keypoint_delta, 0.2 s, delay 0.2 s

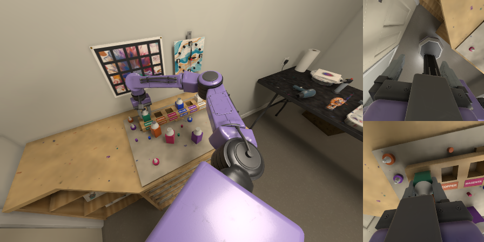R -213 507 501, 0 100 0, 88 0 47, 43. L -368 250 -46, 0 100 0, 62 0 79, 94. Base. Head -52 48. Camera 1479, 0 75 66, 100 0 0

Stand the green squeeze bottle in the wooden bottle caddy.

R500509500504500502496500498 L500500500
